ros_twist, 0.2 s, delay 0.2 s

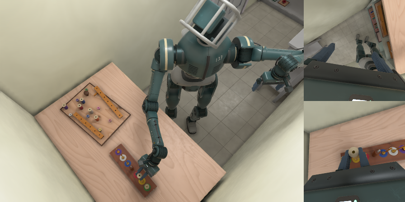R 650 -377 161, 43 -54 -72, -78 -63 0, 25. L 289 279 455, 0 0 -100, 0 -100 0, 110. Base. Camera 828 -302 1421, -45 0 -89, 3 100 -1

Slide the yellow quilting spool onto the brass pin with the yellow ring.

right_twist: {linear: {x: 0.000, y: 0.000, z: 0.000}, angular: {x: 0.00, y: 0.00, z: 0.00}}
right_gripper: {position: 0.022}
left_twist: {linear: {x: 0.000, y: 0.000, z: 0.000}, angular: {x: 0.00, y: 0.00, z: 0.00}}
left_gripper: {position: 0.110}
cmd_vel: {linear: {x: 0.000, y: 0.000}, angular: {z: 0.00}}
